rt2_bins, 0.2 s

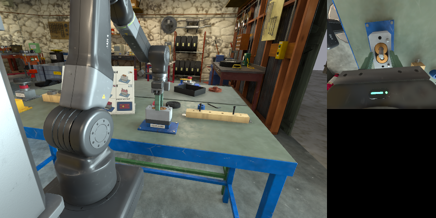R 436 -124 111, 0 0 -100, 100 -3 0, 47. Base. Camera -264 -262 367, 92 15 -36, 17 -98 2

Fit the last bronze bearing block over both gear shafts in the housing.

0 128 127 143 128 128 128 145 128 128 128
